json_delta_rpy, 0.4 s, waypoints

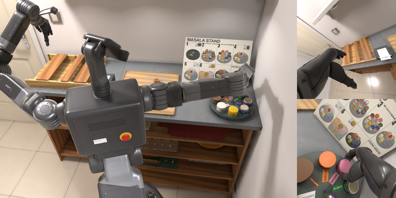R 319 -741 63, -3 1 -100, 99 -11 -3, 44, tips 15 16 124, 24 74 125, 6 76 124, -10 43 55, -22 42 51. L 492 244 466, 1 0 -100, -100 2 -1, 96, tips 15 12 123, 21 -106 124, 4 -106 125, -13 -107 122, -28 -104 102. Base. Camera -759 -55 1053, 74 -12 -66, -20 -98 -5

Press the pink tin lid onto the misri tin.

{"right": {"position": {"x": -1.5, "y": 0.0, "z": 1.0}, "rotation": {"roll": 0.0, "pitch": 0.7, "yaw": 0.6}, "grip": 0.30, "thumb": {"thumb_x": 4.0, "thumb_y": 43.0, "thumb_z": -15.0}, "index": {"index_x": -3.0, "index_y": -20.0, "index_z": -5.0}, "middle": {"middle_x": -0.8, "middle_y": -19.8, "middle_z": -5.8}, "ring": {"ring_x": -0.6, "ring_y": -0.3, "ring_z": 0.2}, "little": {"little_x": 0.5, "little_y": -0.4, "little_z": 0.3}}, "left": {"position": {"x": 0.9, "y": -1.2, "z": 0.0}, "rotation": {"roll": 0.1, "pitch": 0.0, "yaw": 0.0}}, "base": {"forward": -0.2, "left": 0.0, "turn_left": 0.0}}
